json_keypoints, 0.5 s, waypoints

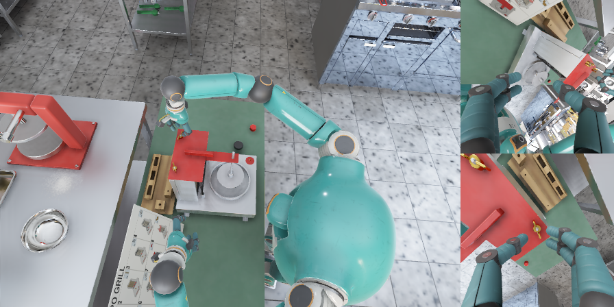R 595 -171 359, 5 -3 -100, 93 -35 6, 28, tips 0 -23 145, 12 22 147, -12 22 147. L 421 150 335, 14 -62 -77, 63 -54 55, 51, tips 0 34 146, 12 -33 147, -12 -33 147. Base. Camera 273 290 1174, 12 -47 -88, -94 -34 5
{"right": {"points": [588.7, -167.7, 478.4, 572.1, -162.2, 357.2, 617.3, -179.4, 359.9], "thumb": [0.0, -23.5, 145.4], "index": [11.5, 22.4, 146.5], "middle": [-11.5, 21.7, 146.9]}, "left": {"points": [404.4, 225.0, 427.6, 443.4, 130.9, 355.0, 398.8, 169.1, 315.9], "thumb": [0.0, 34.4, 145.5], "index": [11.5, -33.4, 147.0], "middle": [-11.5, -32.9, 146.6]}, "base": [0.0, 0.0, 0.000]}

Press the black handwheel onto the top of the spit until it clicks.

{"right": {"points": [552.0, -202.9, 474.4, 516.7, -190.9, 352.1, 599.5, -221.2, 357.1], "thumb": [0.0, -46.4, 145.4], "index": [11.5, 45.3, 146.6], "middle": [-11.5, 44.7, 146.9]}, "left": {"points": [404.4, 224.9, 427.5, 443.2, 131.0, 354.6, 398.8, 169.0, 315.8], "thumb": [0.0, 34.2, 145.5], "index": [11.5, -34.0, 147.0], "middle": [-11.5, -32.6, 146.6]}, "base": [0.2, 0.1, 0.000]}
